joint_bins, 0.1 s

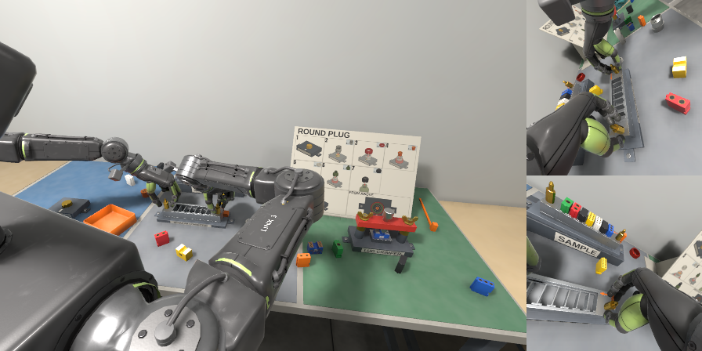R joints 89 10 -98 93 51 -83 94, 516 41 946, 0 0 -100, 100 -9 0, 23, tips 15 28 124, 24 66 125, 7 66 125, -10 40 66, -21 39 59. L joints 97 63 -108 108 99 -42 -16, 470 210 945, 1 0 -100, -56 83 0, 24, tips 15 -27 124, 24 -66 125, 7 -66 125, -10 -40 66, -21 -39 60. Torso joints 431. Base. Camera -27 -326 1463, 79 31 -52, 37 -93 2

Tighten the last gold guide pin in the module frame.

131 135 125 132 133 148 105 61 128 128 128 128 128 128 128 128 128 128 128 128 128 128 128 131 129 126 137 98 125 176 63 128 128 128 128 128 128 128 128 128 128 128 128 128 128 128 126 128 128 128
